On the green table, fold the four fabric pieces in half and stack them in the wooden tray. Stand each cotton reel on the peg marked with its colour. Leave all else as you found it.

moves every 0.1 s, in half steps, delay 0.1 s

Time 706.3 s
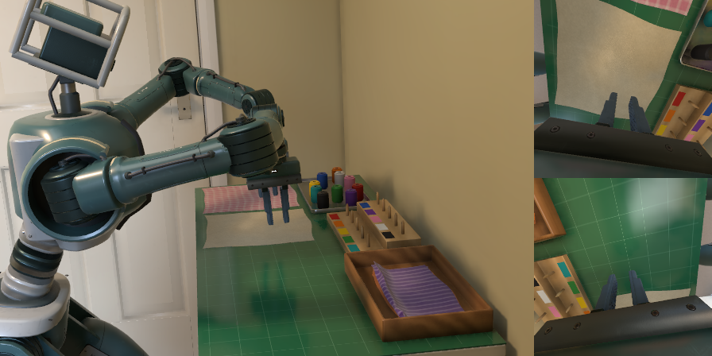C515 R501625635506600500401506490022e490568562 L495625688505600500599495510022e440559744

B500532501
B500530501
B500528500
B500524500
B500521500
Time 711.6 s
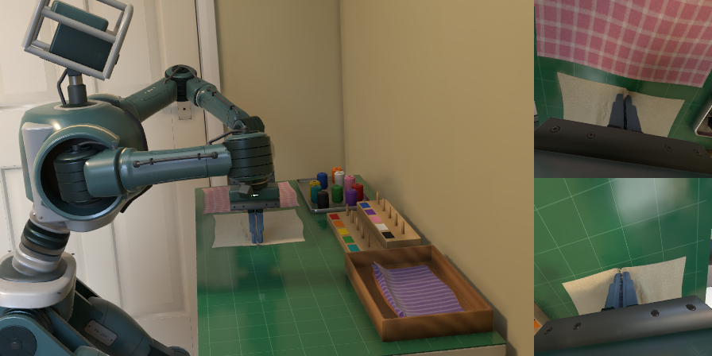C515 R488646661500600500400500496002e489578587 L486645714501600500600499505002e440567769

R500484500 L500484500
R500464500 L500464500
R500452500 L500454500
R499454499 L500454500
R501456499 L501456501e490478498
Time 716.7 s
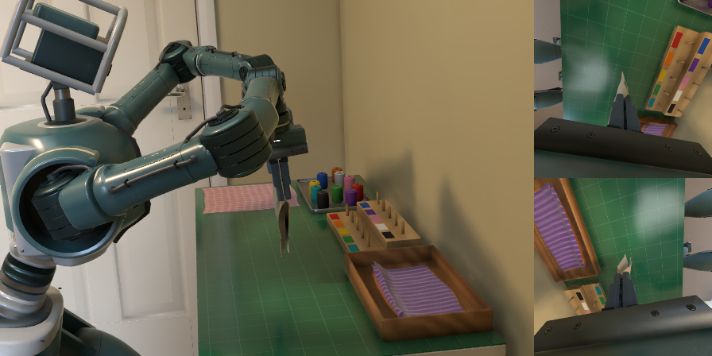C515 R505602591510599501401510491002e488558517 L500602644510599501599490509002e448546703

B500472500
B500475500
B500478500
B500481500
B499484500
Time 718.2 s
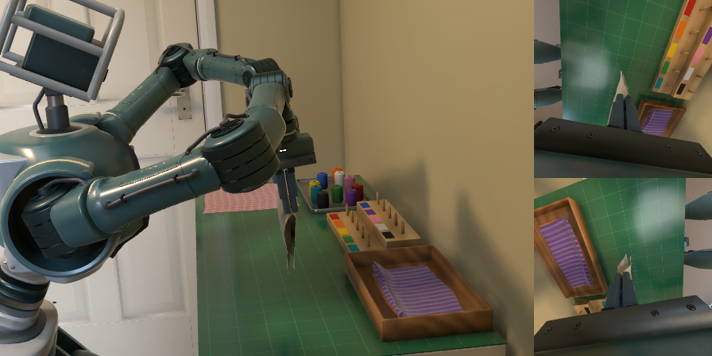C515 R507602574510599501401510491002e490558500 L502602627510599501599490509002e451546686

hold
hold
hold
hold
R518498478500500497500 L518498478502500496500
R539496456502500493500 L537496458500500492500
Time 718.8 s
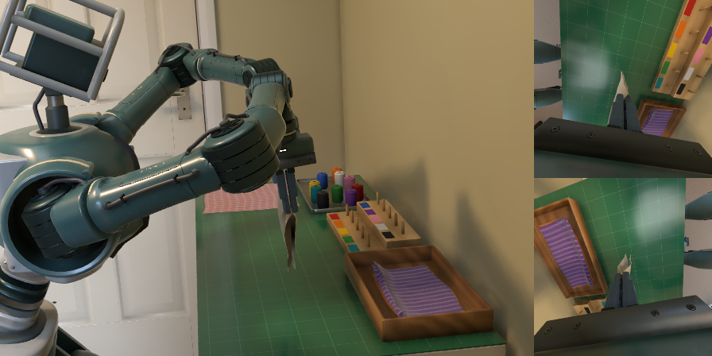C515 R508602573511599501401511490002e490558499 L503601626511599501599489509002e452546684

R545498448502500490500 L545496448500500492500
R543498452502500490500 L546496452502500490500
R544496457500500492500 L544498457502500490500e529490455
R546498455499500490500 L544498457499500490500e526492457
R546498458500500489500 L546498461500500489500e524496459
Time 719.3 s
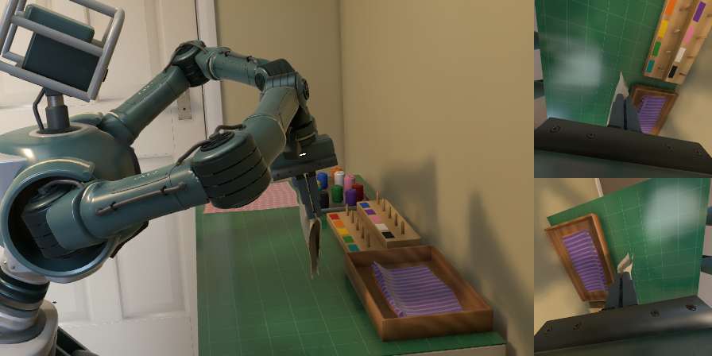C515 R520601560519598502402519491002e487561488 L515601613519598502598481509002e461544672

R544498462502500490500 L544498465502500490500e523498460
R544498468500500492500 L544498468502498490500
R547498471500500492500 L545498472502500490500
R545500475502500490500 L543500476502500490500
R543500479502500490500 L543500479499500490500
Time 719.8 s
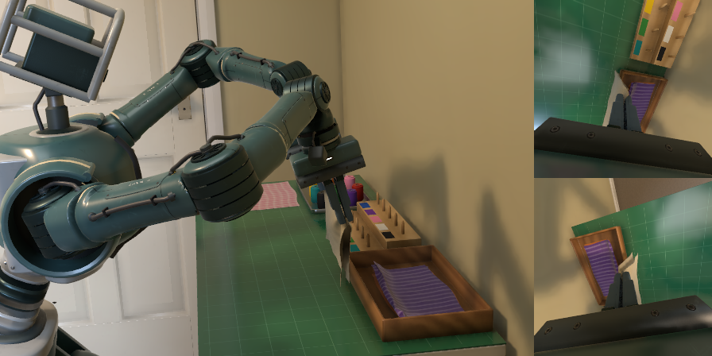C515 R531601551526596503404527491002e485563483 L526600604527596504596473509002e466544663

R545498484502500490500 L544498486499500490500
R543498488500500492500 L543500491502500490500
R544498492499500490500 L544500495502500490500e511502476
R545500496500500489500 L547500498502500490500
R550502498502500487500 L550500498502500487500
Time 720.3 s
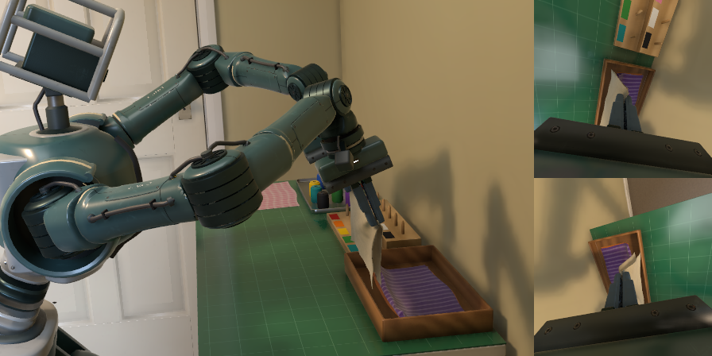C515 R544600547536593504407536491002e485565483 L539600600536593504593464509002e471546654

R552502498502500487500 L551502499502500487500
R554500499500500489500 L552500501502500487500
R552500501500500489500 L554502502500500489500
R551502499500500489500 L554502502500500489500
R550504501503500489500 L550502501502500490500e511512474
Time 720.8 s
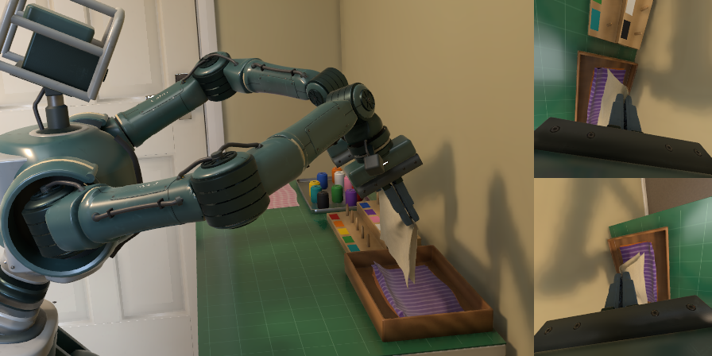C515 R557601546544590504411545491002e487566486 L552600599544589505589455508002e474550650

R545504502502500490500 L545502502502500490500e510510475
R541502500500500492500 L542502502502500490500e509514478
R535504503502500493500 L537504504502500493500
R530506503500500494500 L528506504500500494500
R525506501 L524508502
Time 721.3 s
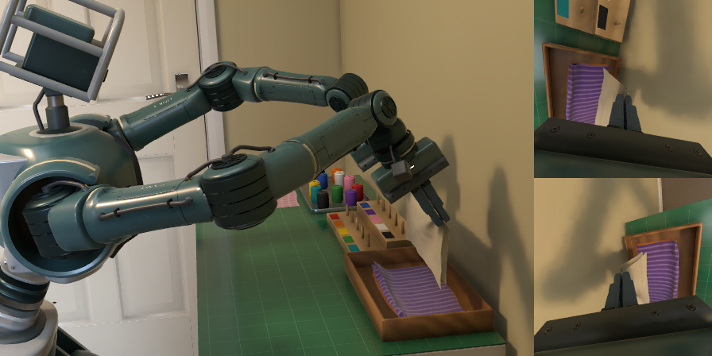C515 R570602547552585506415552492002e490568491 L565601600552585506585448508002e477555643

R521508502500500497500 L521510502500500497500
R517512501 L518512502
R514516501500502497500 L515516502501500499500
R515520502e503504506 L514520503501500499500
R513522502e503504506 L511520503
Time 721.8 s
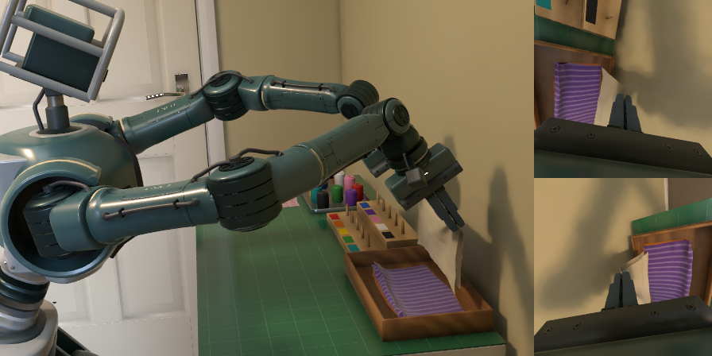C515 R575605547554584506416554492002e491570493 L570604600553585505584447507002e479559640

R508522500e501508501 L510522502
R506522500e500508500 L507522502
R504514499 L503514500
hold
hold
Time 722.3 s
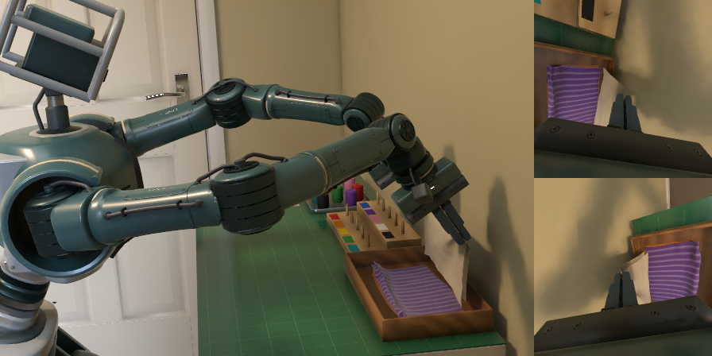C515 R577610547554584505416554492002e492571495 L572610600554584506584446507002e480562639

hold
hold
hold
hold
R500508500 L499508501
R499516499 L499516501
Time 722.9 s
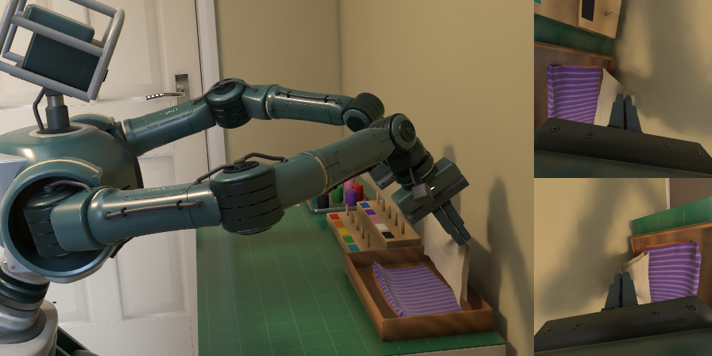C515 R577610547554584505416554492002e492572494 L572610600554584506584446507002e480562639

R497518500 L497520500
R496518498 L497518500
R494516500 L496518501
R494516500 L494518500
R490516498 L489516500
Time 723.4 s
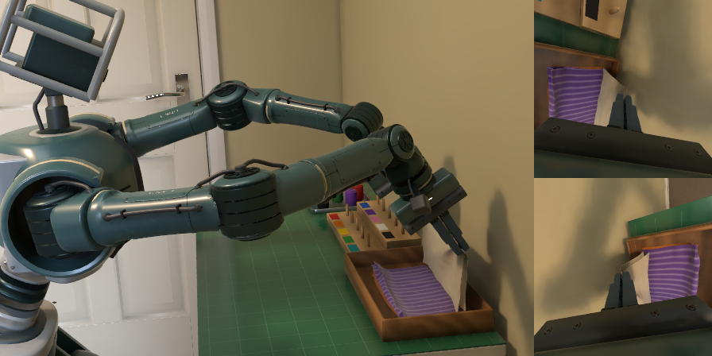C515 R576615547554584505416554492002e492574493 L571615600554584506584446508002e480564641

R485516498 L485516498
R480516496500500503500 L482514498e495486510
R478516496 L477516499500500503500e495486510
R478516496500500503500 L476516498e498496513
R480518496500500503500 L479518498500500503500e500500511
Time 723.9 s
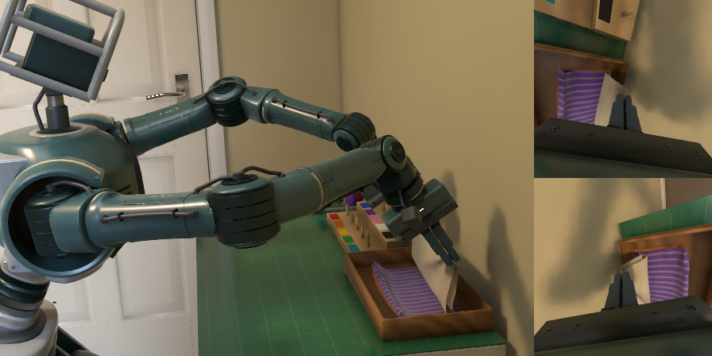C515 R571620547553585506416553492002e490575489 L566619600553585506584447507002e479562644

R480520496500500503500 L479520498498500504500
R479520498500500503500 L479520498
R478520496498500504500 L479520498500500503500
R480520496 L479518498501500504500
R480520496500500503500 L479520498
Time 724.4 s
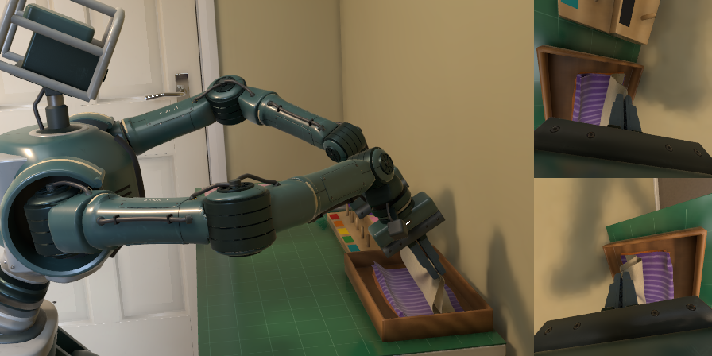C515 R565625546550586505414550492002e489577486 L560625599550586505586449508002e479562647

R479520498500500503500 L479522498500498503500
R479520498500500503500 L479520498498498504500
R480520496498500504500 L480518499
R480520496 L480520496500500503500
R480518496500500503500 L479520498500500503500
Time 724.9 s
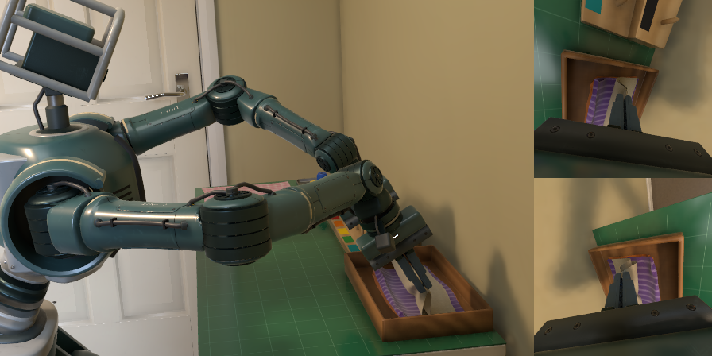C515 R560631545548588505413548492002e488579483 L555630598548588505587452509002e479562649

R478518496500500503500 L479518498500500503500e497494503
R479518498500500503500 L479516498500500503500
R480516496500500503500 L479516498501500504500
R480516496498500504500 L479516498
R479516498498500504500 L479514498498500504500
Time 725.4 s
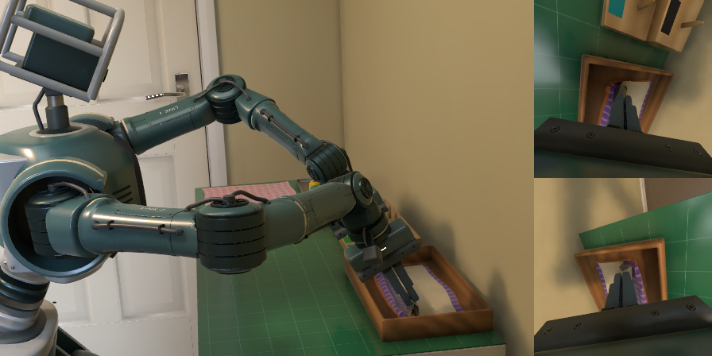C515 R554636544545589505411546492002e486580481 L549635598545589505589454508002e479562650

R480514496500500503500 L482512498
R487508498 L489508500
hold
L500500500
hold
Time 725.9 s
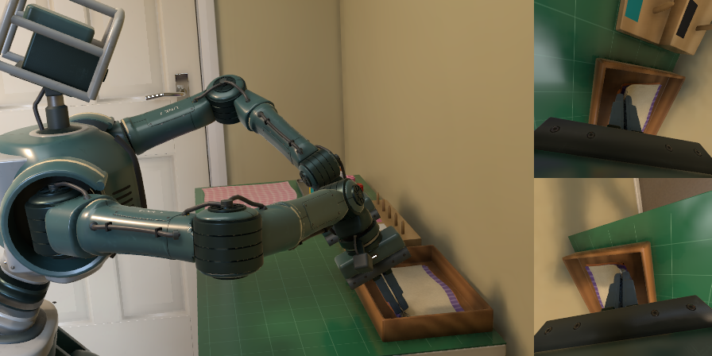C515 R551638544544590505411544492002e486581479 L546637597544590505589456509002e478562651

R500500500500500500520 L500500500501500501520
hold
R499498499 L499500499
R496498498 L496500498
R494498500 L496498498
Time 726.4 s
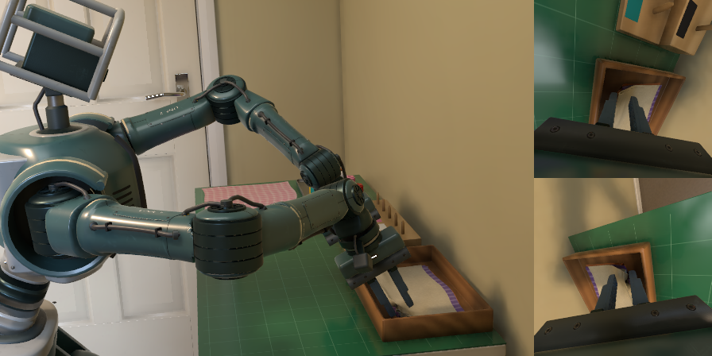C515 R550638544544590505411544492022e485581479 L545637597543590505590456508022e478562651

R496496501 L494494500
R496490498500500503500 L494490500
R493484498 L494486500499500501500
R492482500500500503500 L493482498498500504500
R492480500500500503500 L490478498
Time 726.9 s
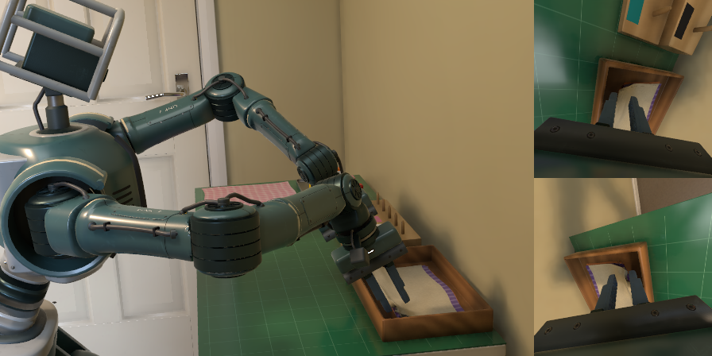C515 R549635544542590505410543492022e485580479 L544635597543590505590457509022e478561652

R490478498500500506500 L490476498500500506500
R487474501498500507500 L489474500500500508500
R487468501498500510500 L487468501498500510500
R484464501498500513500 L484464501498500510500e493482504
R482464501498500513500 L482464501498500513500e493482501
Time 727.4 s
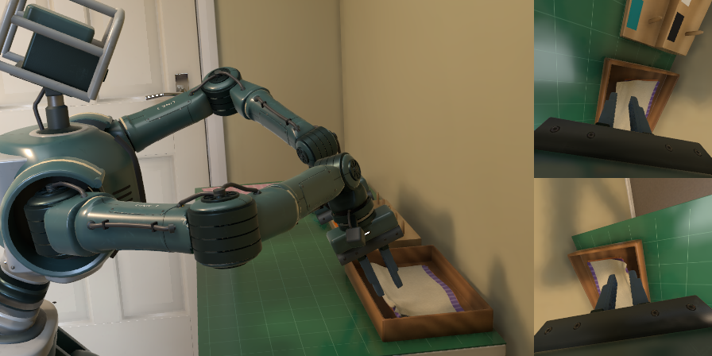C515 R545627544535594504407535491022e485576479 L540626597535593504593464509022e476557653

R480470502498500513500 L480472502499500514500
R480480505498500513500 L481480503498500513500
R481490506498500510500 L481490506498500510500
R480498508500500508500 L481498509500500508500
R480500510500500508500 L480500510498500507500
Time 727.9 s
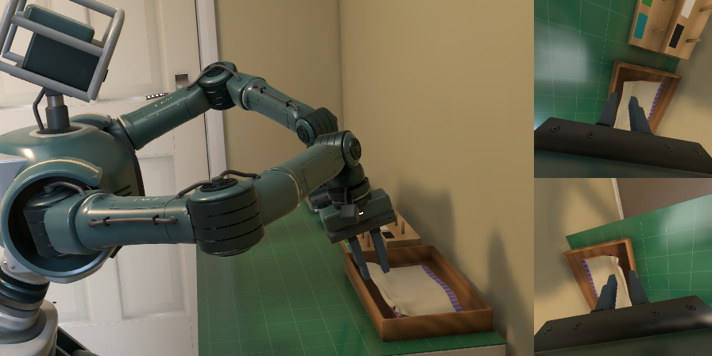C515 R540622545526597503404526491022e485573481 L535621598526597503596474509022e475555655

R479502516498500507500 L478500515498500507500
R479500522500500506500 L476502522500500506500
R476500524500500506500 L476502524501500507500
R475502529498500507500e509492519 L478500529500500508500
R476502533498500507500e510490523 L476500533498500507500
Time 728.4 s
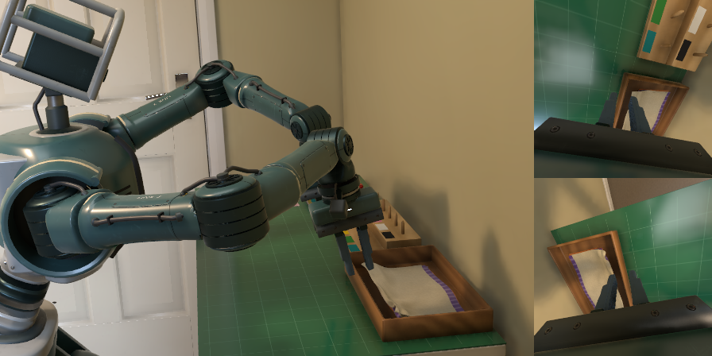C515 R533622551519598502402519491022e488572484 L528622605519598502598481509022e472555662

R476500539498500507500 L474500537500500506500
R473500541500500506500 L473502541500500506500e479494536
R473500544500500506500 L473502544498500507500e476494539
R471502548500500506500 L471502548498500507500
R471502554500500506500 L471502554500500506500
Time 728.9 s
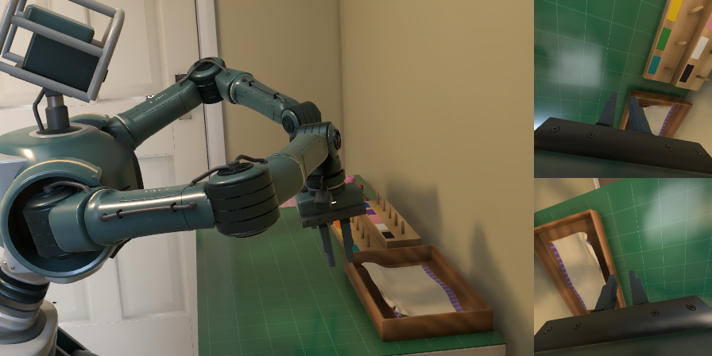C515 R526622563513599501401513491022e491571493 L521622617513599501599487509022e466554673

R471502557500500506500 L471502557500500506500
R471502560500500506500 L471502560500500506500
R469502564 L469502564e460502548
R467502568500500503500 L466502566500500503500e456500546
R466504569501500504500 L466502569500500506500
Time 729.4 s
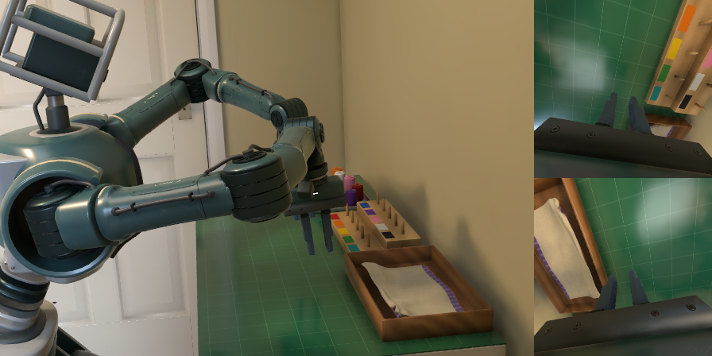C515 R518623581509600501401509491022e496570508 L513622634510600501599490509022e456555687

R467504574500500506500 L467504574500500506500
R467504576 L467504576
R464504579 L464504579500500503500
R462504583501500501500 L462504583e439520543
R464504588500500503500 L462504586500500503500e435518538
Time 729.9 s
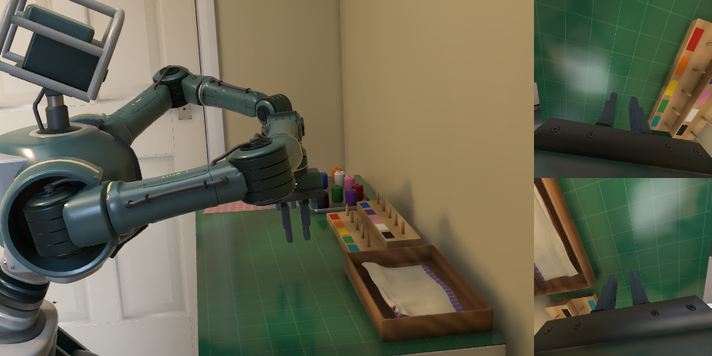C515 R509624603506600500401506491022e497570528 L504623656507600500599494509022e440561701

R462504589 L464504590e429524538
R462504592 L461506593
R464504588 L464506588501500501500
R476504554 L478504553
R492502518 L494502517
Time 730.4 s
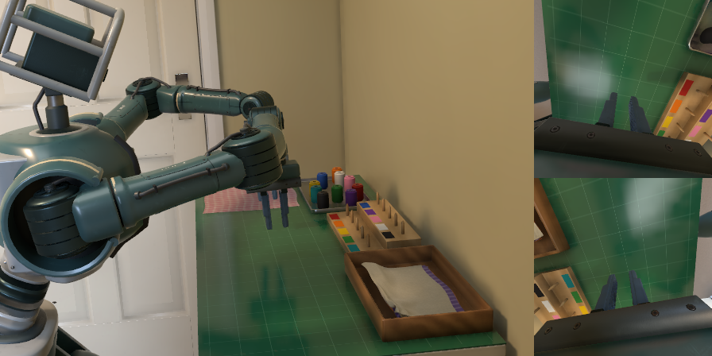C515 R500625625505600500401505490022e491571550 L495625678505600500599495509022e423568709

hold
L500500500
hold
B500502500
B500505500
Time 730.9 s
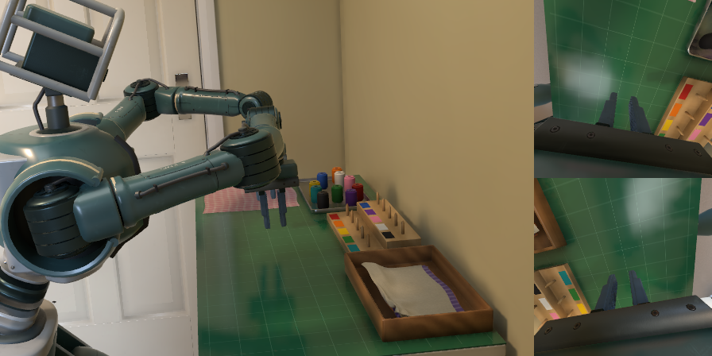C515 R500625625505600500401505491022e491571550 L495625679505600501599495509022e423568709

B500508500
B500511500
B501514499
B501517499
B500520499
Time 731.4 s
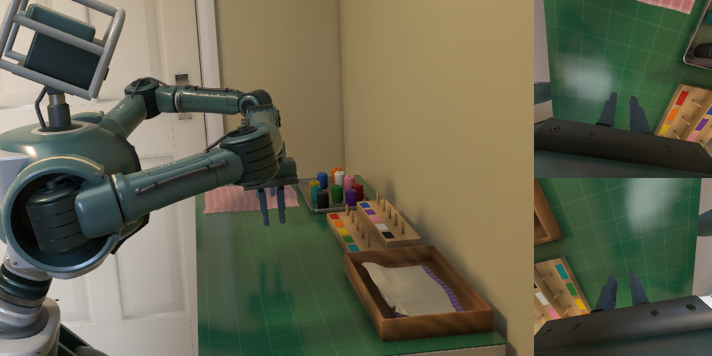C515 R499625632505600500401505491022e491571557 L494625685505600501599495509022e423568716

L500500500 B500522499
B501525499
B501527499
B501529499
B500531499
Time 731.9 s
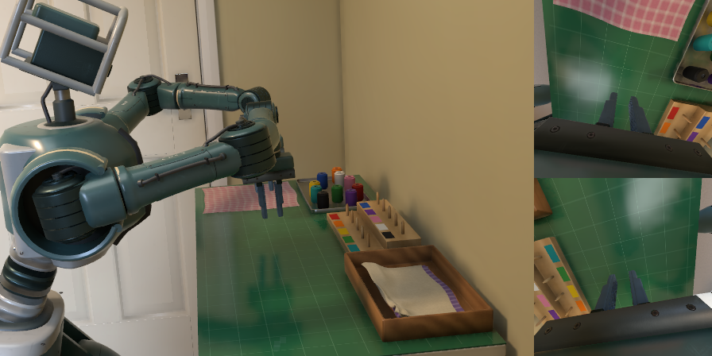C515 R498625645505600500401505491022e489571571 L493625699505600501599495509022e422568730

B500533499
B501535499
B501536499
B501537499
B501538499
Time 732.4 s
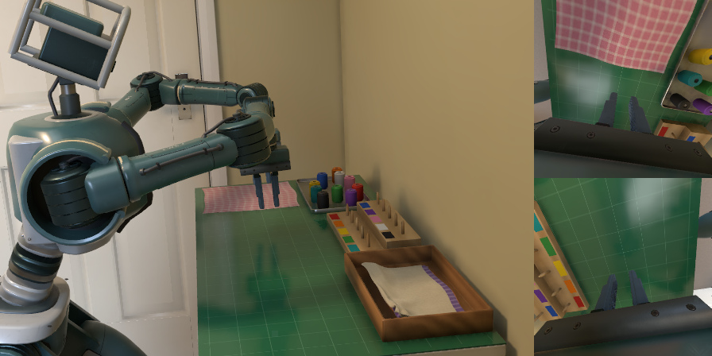C515 R496625664505600500401505492022e487571590 L492625718505600501600495508022e420568749

B501538499
B501538498
B501538498
B501538499
B501538499
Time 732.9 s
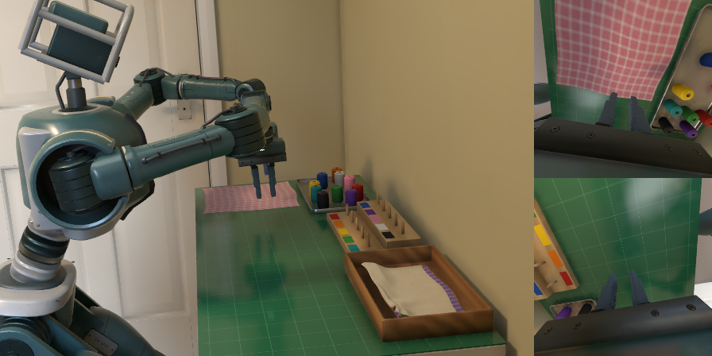C515 R494625685505600500400505492022e485571610 L490625739505600500600495508022e419568770

B501537499
B501535499
B501534499
B500533499
B500532499
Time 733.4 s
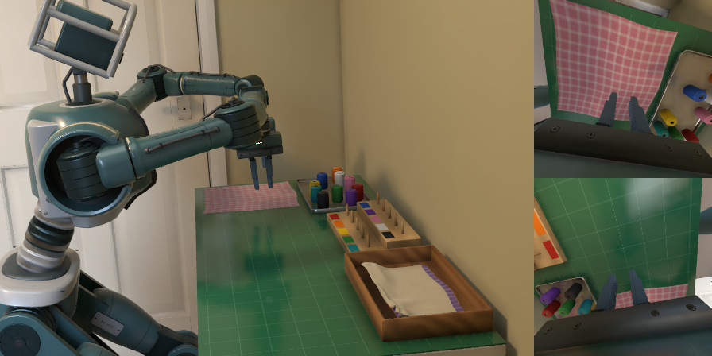C515 R493625704505600500400505492022e483571630 L489625758505600500600495507022e418568790

B501530499
B501527499
B501524499
B500521499
B500519499
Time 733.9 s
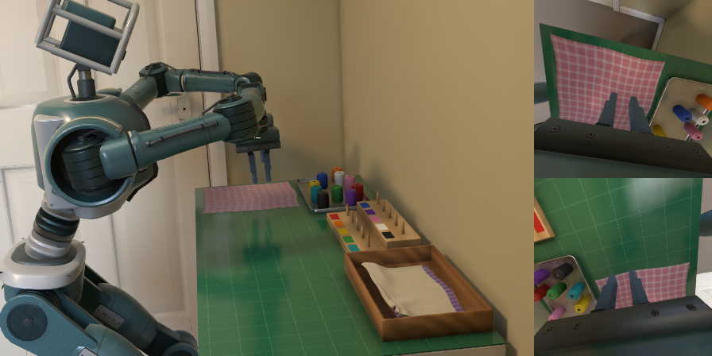C515 R492625718505600500400505493022e482571644 L488625772505600500600495507022e417568804

B500516499
B501514500
B501510500
B500507500
B500504500
